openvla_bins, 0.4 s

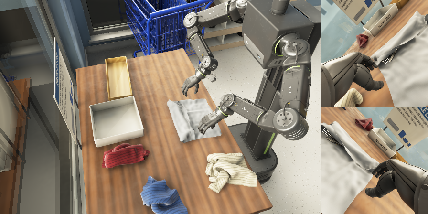R 170 -75 1472, 2 68 73, -95 23 -19, 41, tips 13 13 104, 18 67 105, 3 66 105, -11 67 102, -23 69 92. L 230 104 1300, 2 68 73, 98 -16 12, 41, tips 13 -13 104, 18 -66 105, 3 -67 105, -10 -67 102, -23 -69 92. Base. Camera 1906, -3 -67 -74

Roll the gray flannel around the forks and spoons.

165 142 130 128 128 128 132 128 128 128 128 128 128 128 128 128 128 128 128 128 128 128 156 122 150 128 128 128 132 128 128 128 128 128 128 128 128 128 128 128 128 128 128 128 128 128 128
